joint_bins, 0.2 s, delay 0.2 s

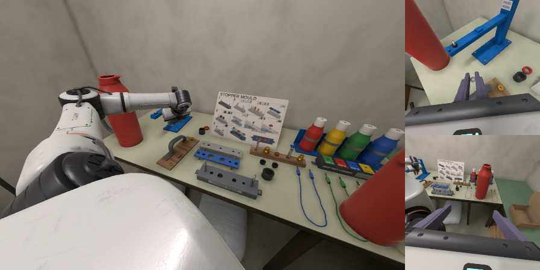R joints 121 126 -37 128 -30 100 4, 164 -331 458, 71 46 -53, 52 -85 -4, 128. L joints 34 93 -41 99 -132 88 99, 369 708 169, 4 69 -73, 100 -5 0, 15. Torso joints 341. Base. Head 54 35. Camera 122 71 547, 48 66 -57, 81 -59 0

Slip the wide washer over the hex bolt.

128 128 128 128 128 128 128 255 135 153 118 120 149 99 97 0 128 128 128 128 128 128
